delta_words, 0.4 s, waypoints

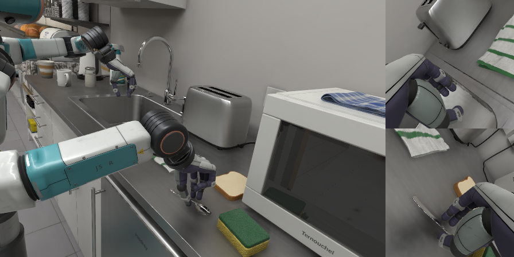R 46 360 497, 17 98 -9, 55 -2 84, 18, tips 15 31 122, 24 64 123, 6 64 123, -8 31 78, -18 32 70. L -245 246 966, 0 100 0, -94 0 -34, 26, tips 15 -27 122, 21 -68 123, 4 -68 122, -13 -68 120, -27 -70 108. Camera 1289, 4 35 94, 99 -13 0

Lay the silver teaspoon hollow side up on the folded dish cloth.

R down 5 cw 1 close 1t500500501i500500500m500498500r500500500l501500500 L right 0 tipaway 0 close 1t500500500i499500499m500500500r500500500l500500500
